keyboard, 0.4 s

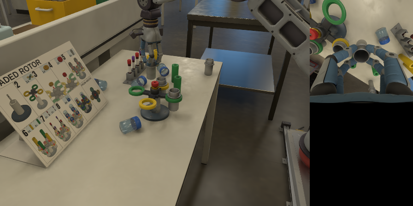R -16 427 1043, 0 100 0, -45 0 89, 18, tips 19 -16 146, 18 18 145, -18 18 146, -18 -18 146. Base. Camera 601, 0 52 85, 100 0 0

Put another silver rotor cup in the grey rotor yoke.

> a40 r24 s81 x15
